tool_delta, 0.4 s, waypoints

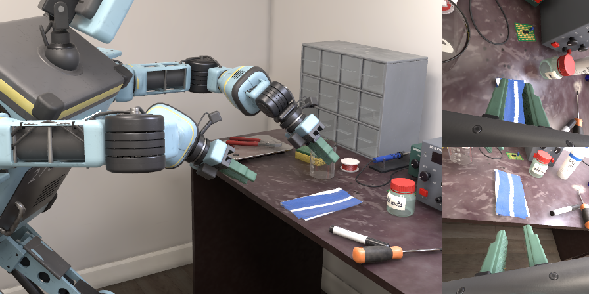R 59 476 1211, 82 54 17, 46 -45 -76, 25. L 279 486 1366, 70 69 -18, 26 -48 -84, 23. Camera 1327, 0 32 95, 100 0 0

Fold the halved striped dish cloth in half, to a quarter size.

R444540425516482515507 L491508494499480531504
